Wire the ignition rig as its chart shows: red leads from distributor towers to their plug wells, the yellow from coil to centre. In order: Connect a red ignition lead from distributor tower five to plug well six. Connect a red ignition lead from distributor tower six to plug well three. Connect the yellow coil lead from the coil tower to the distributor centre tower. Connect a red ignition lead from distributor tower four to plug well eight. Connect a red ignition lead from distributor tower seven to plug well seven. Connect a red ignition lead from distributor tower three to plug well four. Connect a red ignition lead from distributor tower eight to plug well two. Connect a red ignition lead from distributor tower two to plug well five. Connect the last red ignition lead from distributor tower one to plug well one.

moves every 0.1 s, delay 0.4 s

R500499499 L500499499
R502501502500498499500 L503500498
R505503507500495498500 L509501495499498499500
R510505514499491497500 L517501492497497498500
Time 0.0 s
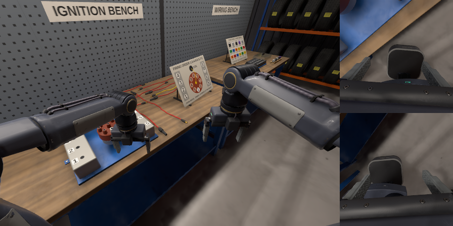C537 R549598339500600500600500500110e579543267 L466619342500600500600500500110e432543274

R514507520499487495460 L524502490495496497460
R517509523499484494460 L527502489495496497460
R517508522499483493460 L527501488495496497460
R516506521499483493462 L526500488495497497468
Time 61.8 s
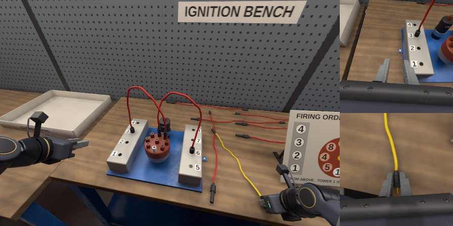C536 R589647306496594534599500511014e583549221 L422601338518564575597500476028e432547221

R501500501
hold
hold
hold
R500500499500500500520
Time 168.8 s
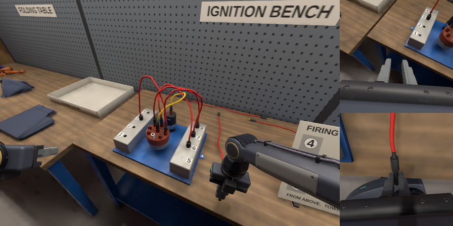C537 R547639307492599486595504470008e583543255 L416585316501570571600500499023e395579208

hold
hold
R500500500
R500500500500500500520
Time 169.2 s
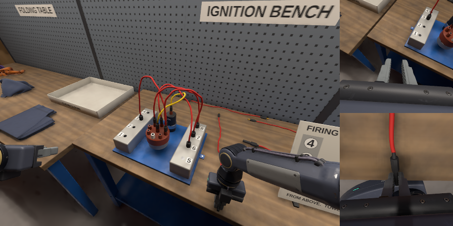C537 R546647303494598480595500470008e582543260 L416585316501570571600500499023e395579208

hold
hold
hold
hold
hold
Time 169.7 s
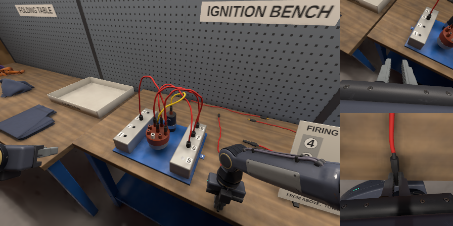C537 R546647303494598480595500470008e582543260 L416585316501570571600500499023e395579208

R501499500
R501493500
R501485500
R501476500500498500500 L505501499500500501500
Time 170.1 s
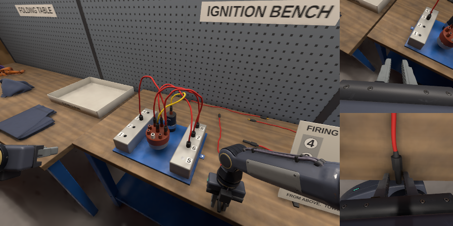C537 R546647303494598480595500470028e582543260 L416585316501570571600500499023e395579208

R502471502500495499500 L511504498499500503500
R504471506500490498500 L522508497497500505500
R507475511500486497500 L531511496496500507500
R511481518500483497500 L536514495495500507500
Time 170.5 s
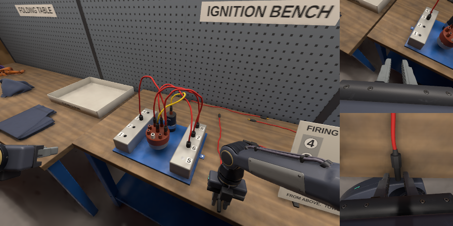C537 R547641303494598481596500471028e583543256 L417585316500570571600500499023e395579208

R513485523500481496510 L536514493494500507531e508481512
R514487526500481496500 L536514491493500506500e507480516
R515489527500481495500 L535514491493499506500e508479517
R516491529500482495500 L534513490493499505500
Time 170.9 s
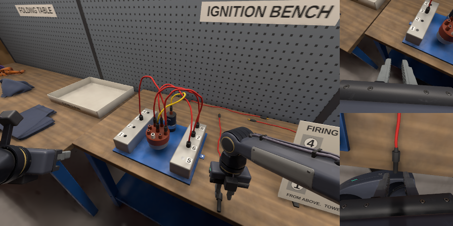C536 R548631306500598480599497485028e583543254 L426589315495573568600508499023e398575209

R516491531500482495500 L533512491493499504500
R515492530500482495500 L531511491492499503500
R514492530501481495500 L530511491492498503500
R514493530501481495500 L529510492492498503500
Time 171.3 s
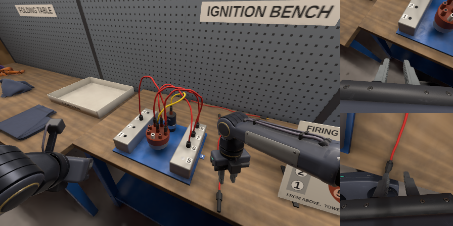C537 R554626318511598482599491513037e582543262 L441595312487579561599517499037e401567215

R513493528501482494500 L527508493492498503500
R512493527500482494500 L526508493492498503500
R511493527500481494500 L525508494492498502500
R511493526501481494500 L524508494492498502500
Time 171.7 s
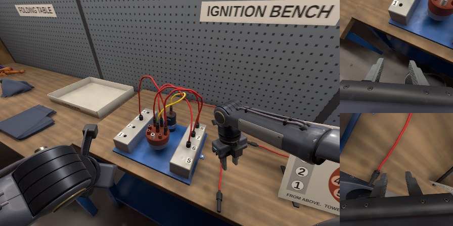C537 R560623331522597487591485539038e580544270 L454600308481584551598522500054e407557224

R511493526501482494500 L524508494492498501500
R511494525501482494500 L524508493492497501500
R510495525500481494500 L524509493491497501500
R509495525500481494500 L524510493491497501500
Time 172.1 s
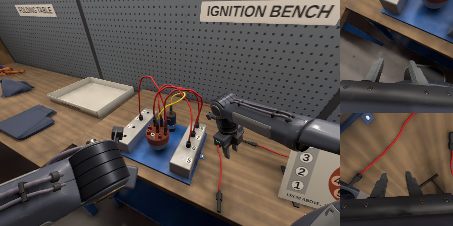C537 R565620342533594494576478561038e579545277 L464603306476588541597526500054e413549236

R509495524501482494500 L523511493492497501500
R509495524501482494500 L523512493492497500500
R509495523501482494500 L524514491491498500500
R509497524500482494500 L525515491491498500500
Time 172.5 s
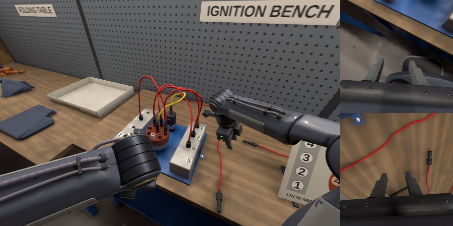C537 R570618353541591504555472579038e578547281 L474607303473592528596528501054e421544248

R509498524500482494500 L525517491491497500500
R509498524500482493500 L526519490491497499500
R509498523501482493500 L527520489491497499500
R509499524501482494500 L528521489491497499500
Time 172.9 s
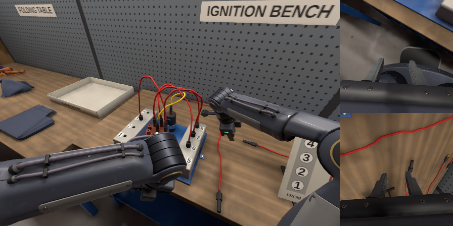C537 R573616364546587516530468590038e578548284 L484613300471595515596529501054e430541260

R509499525500481494500 L528522489491497499500
R508500526500481493500 L529523489491497498500
R508500525500482493500 L529522490491496498500
R508501526500482494500 L529522491490496498500
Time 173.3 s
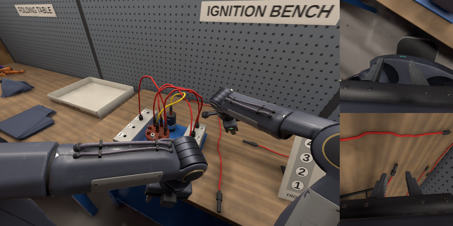C537 R577616374548583528503467594038e579549287 L496621297471596502596529502054e440540271

R507501527500482494500 L529519492490497498500
R507502528500482493500 L529517494490497497500
R506502530500481493500 L530515496490497497500
R505502531500482494500 L529511500490497496500
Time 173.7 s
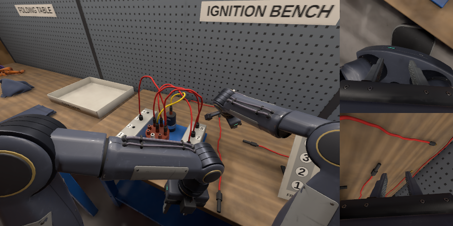C537 R581616385546579540475469592038e580551290 L508630293473596488596528503054e452543281

R504503532500482494500 L529507502490497496500
R504503534500482493500 L528502506490498496500
R503503536500482493500 L528498509490498496500
R502504538499482493500 L528492513489497495500
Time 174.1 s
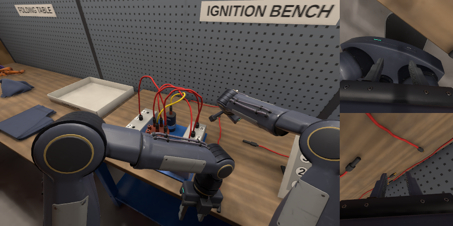C537 R584618398541575551449473581038e581554294 L520637291477593473597525503054e463548291

R501505538499482493500 L527488517489497495500
R500506538499482493500 L525485520489498494500
R498506537499482493500e505531526 L523484521489498494500
R498509535499482493500 L521485520488498493500
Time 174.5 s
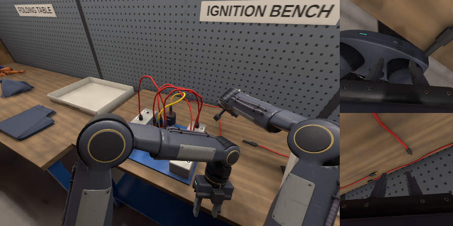C537 R585619413534572560427480565038e583560301 L532638294483589458598520503054e471554299

R499513531499483493500 L518489519488498492500
R498517525498484493500 L514496516488498492500
R497520518498486494500 L510504511489498492500
R497518509499490496500 L506510505492499494500
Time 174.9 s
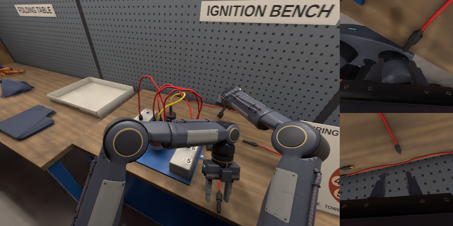C537 R585623429525571566411489545038e584571312 L543632303492582444599512504054e477563307

R499514503500495497500 L502510501
R499507500 L500506499499500499500
L499502499
hold
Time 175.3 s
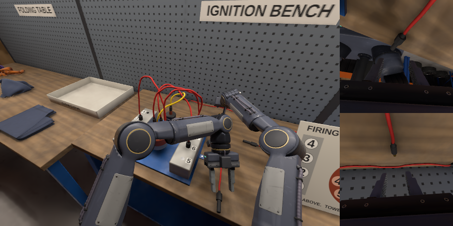C537 R585631438516571568403499525038e584583320 L549631309502572431600502505054e479572314

hold
hold
hold
R499498498 L498499499
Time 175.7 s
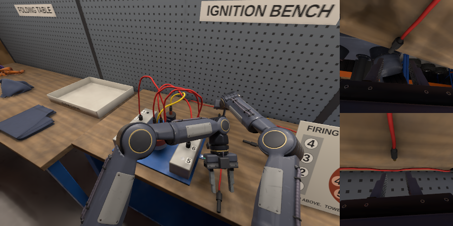C537 R585634439516571569402500522038e585586321 L549634309504571429600500505054e479574316

R498498498 L497499499
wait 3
R500504498500501500494 L500505498500500500494
R500510496 L500511498
R500516495500502500500 L500517498500499500500
R500519496501503500500 L500519498
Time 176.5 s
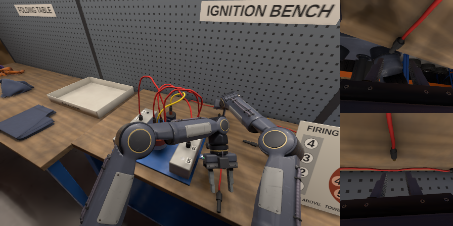C537 R584634439516571569402500522038e585585321 L549634309504571429600500505054e478574316

R499520497500503500500 L500520498
R499518498 L499518498
R499511499 L499512499
R499507498 L499507499
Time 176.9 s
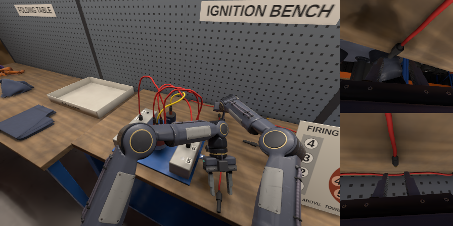C537 R585639438517571568403500524032e585585321 L549639309504571429600500506048e479575317

hold
R499500499 L499501500
hold
R499499499500500500468 L499500499500500500460
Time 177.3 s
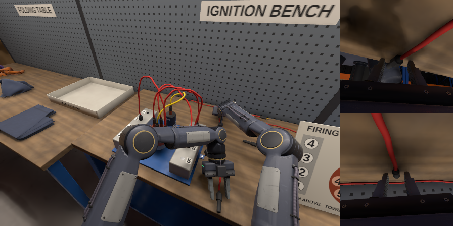C537 R585645438519571568404500526032e585587322 L549645309504570429600500506048e480578318

L499499499500500500460
L499499499500500500460
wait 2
L499499499500500499462
hold
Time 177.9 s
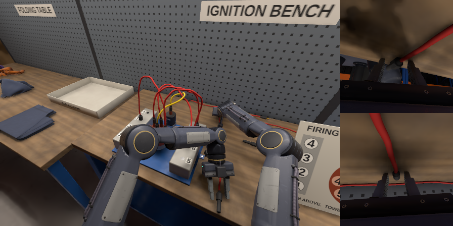C537 R585646437519571568404500526032e585587322 L549646309504570429600501506048e480578319

hold
hold
hold
hold
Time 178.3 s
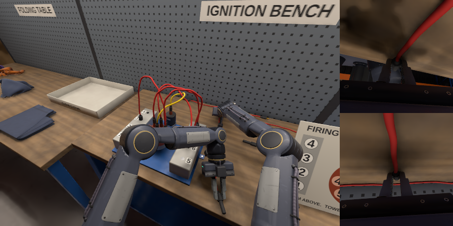C537 R585646437519571568404500526014e585587322 L549646309504570429600500506018e480578319

hold
R499492499 L499493499
R499484499501500500500 L499485498501500501500
R499474498501501502500 L499478497503500502500
R500467495502504505500 L499475496505501503500
R501465489503507509500 L498480494508503504500
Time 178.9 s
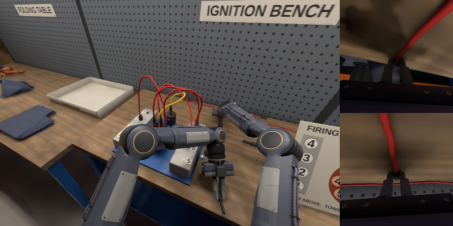C537 R585646437519571568404500526014e585587322 L549646309504570429600500506013e480578319

R500468482503509512500 L496489491511505505500
R500471476503510514500 L495498488513507504500
R499472471503511515500 L493503486515509502500
R498475466502511515500e513475470 L490505486515510500500
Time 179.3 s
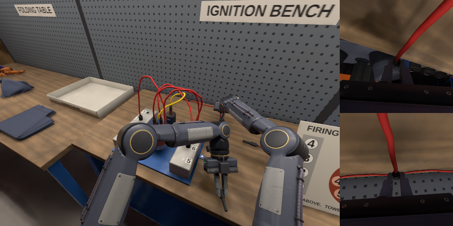C537 R585635436518571569405495530014e585583319 L549637308501574433600503505013e480574315

R496476463502512515500 L487504488514511499500
R492478463501511515500 L483501492513511499500
R489479463501511515500 L479497494512511499500
R486480461501512516500 L475492497512512499500e480482487
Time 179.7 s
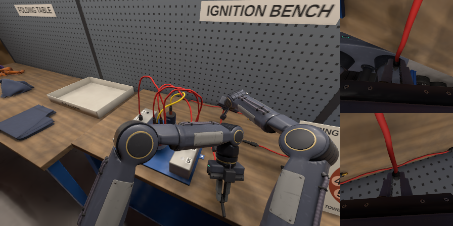C537 R585623426513571569414474543014e589573310 L547637303491585449600508495013e481566308

R483482461501512515500 L472487500511512498500e475482487
R480483461501511515500 L468483505510512498500
R478484461500511515500 L466479507509511498500
R475485460500512515500 L463476510509512498500
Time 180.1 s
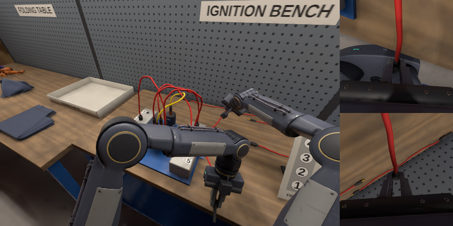C537 R582615411509571569429456555014e592561296 L540637300486593467598508481013e477558301

R473486461500512515500 L461473512509512497500
R473488461500511515500 L460472514509512497500
R472488459500511515500 L458471515509513497500
R470488458500512515500 L456471516508513497500
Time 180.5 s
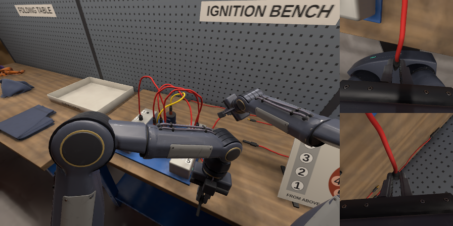C537 R573607393505572569454440566014e589550278 L525629303485598485593509464013e461548293

R470489457500512515500 L455471517507512497500
R471490457500512515500 L456472518507512497500
R471491455499512515500 L456473519507512496500
R471492453499512515500 L456475519507512496500
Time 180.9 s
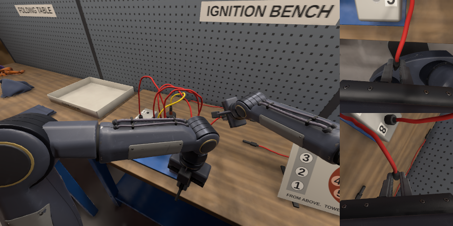C537 R563603378502572569477433571014e586545267 L510619309488599498586510450013e448544284

R473493453499511515500 L457479519506512496500
R474493453500511515500 L459481519506512495500
R475493453499512515500e488506456 L460482520506512495500
R475493453499512515500 L461484521506512495500
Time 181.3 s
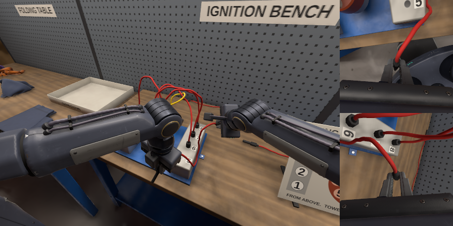C537 R552599360498572569504431572014e582542251 L492607317494599510577511437013e432542270

R475494455499512515500 L463486522505512495500
R475494459499512514500 L466488523505512494500
R476493461499512514500 L469489525505512493500
R476492465499512515500 L472490527504512493500
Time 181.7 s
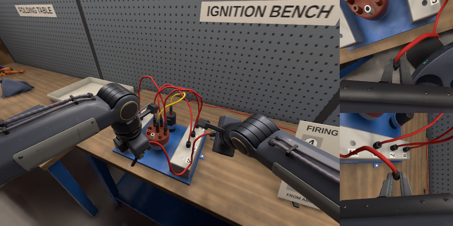C537 R541596341495572569531435569014e578543232 L475599325504598518565511425013e424542255

R476492471499512515500 L477492530504511494500
R475492478499512514500 L481493533504511493500
R477491485499511513500 L486494533504510493500
R481492490499510511500 L491495528503508494500
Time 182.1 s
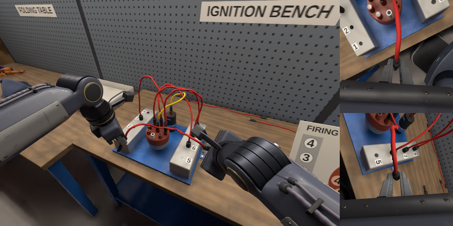C537 R532594324493571570556445562014e574548216 L461595335516596523553511416013e424543249

R488494495499506507500 L496497519502506496500
R494496497500503504500 L499497509
L500499503
R500499499500500500500
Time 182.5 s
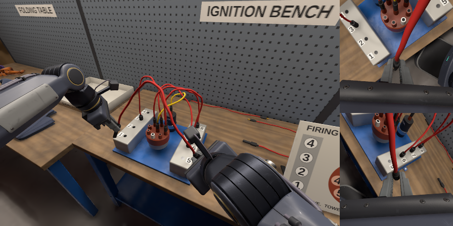C537 R522590315491570571575458551014e570552208 L453592349529593524541511409013e424543256

hold
L500499499
hold
hold
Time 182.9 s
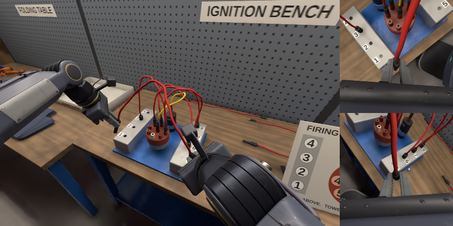C537 R519589314490570571579463548014e567552207 L452591353532592524537511408013e424543261

R502500500 L501499499
L502499499
R502500500
hold
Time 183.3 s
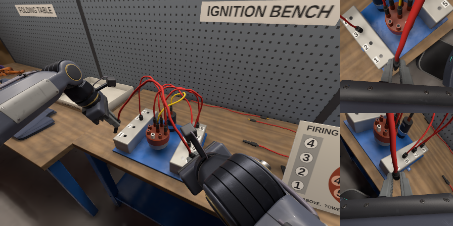C537 R519589314491570570579462548014e567552207 L452591352532592524537511408013e424543261

hold
hold
B501503499
B504511493
B509523484
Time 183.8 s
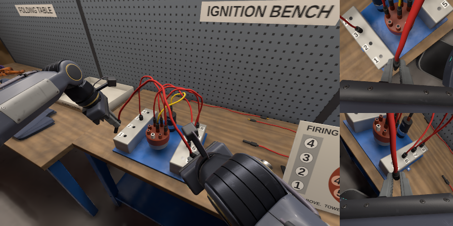C537 R520589314491570570579462548014e568552207 L453591352532592524537511408013e424543261

B513536475
B518548468
B521555463
B523558460
B523560458
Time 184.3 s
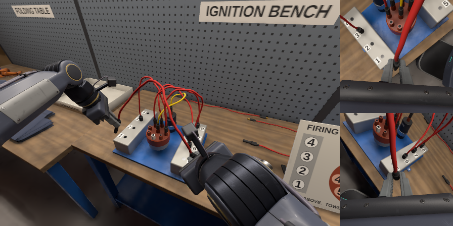C536 R520589315490570571579463548014e567552208 L452591352532592524537511408013e423543261

B523558460
B520550466
L503498499500500500500 B517543470
B511531478
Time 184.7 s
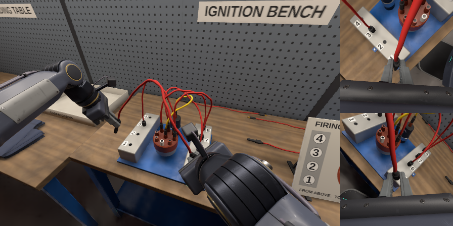C536 R520589314491570571579462548014e568552207 L453591352532592524537511408013e424543261

B506518488
hold
L503499499
hold
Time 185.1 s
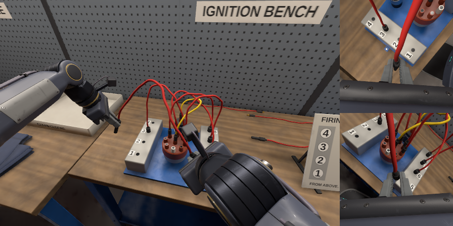C537 R520589314491570570579462548014e568552207 L453591352533591524537510408013e425543261

hold
hold
L500499499
hold
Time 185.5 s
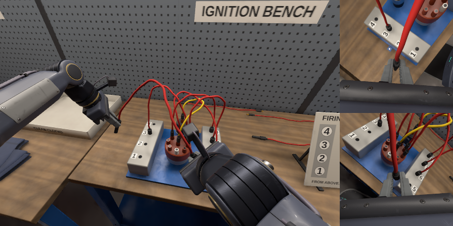C537 R520589314491570570579462548014e568552207 L453591352533592524537511408013e424543261

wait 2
R496497501500502502500 L502499508500502498500
R491495504500505505500 L504498518501504496500
R484492511499509509500 L507498532501506494500
R479489517499511512500 L510497541501508491500
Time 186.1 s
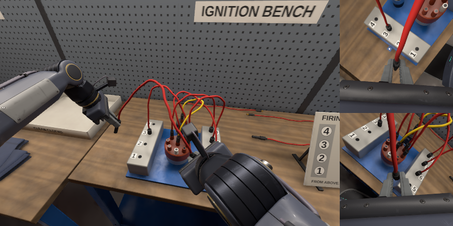C537 R520589314491570570579462548014e568552207 L453591352533592524537511408013e424543261

R476488525499513513500 L515498549501509489500
R476489530499514513500 L519499550501509488500
R478491535499514513500 L524501548501508487500
R481495536499514513500 L526504543500507486500
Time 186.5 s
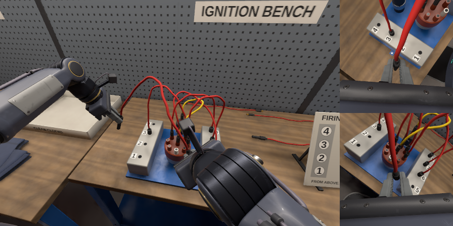C536 R515587318491570571586470541014e561548211 L455590362540589522532509406013e424545275

R485504534499513512500 L527510534499506487500
R490513530500511510500 L526517524498505488500
R495521525500507506500 L524523512499503492500
R497528521500503503500 L523528506500501496500
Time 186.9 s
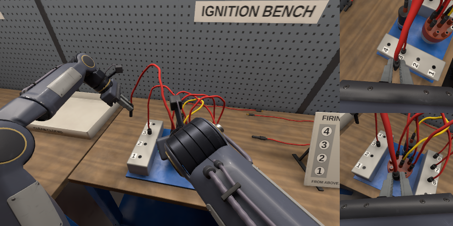C537 R506583328492570571596485525014e550544219 L461590380555582517522505403013e426553292

R499532519 L522531503
R500532518 L521532502
R500526514 L516525501500500500500
R500517509 L511516500
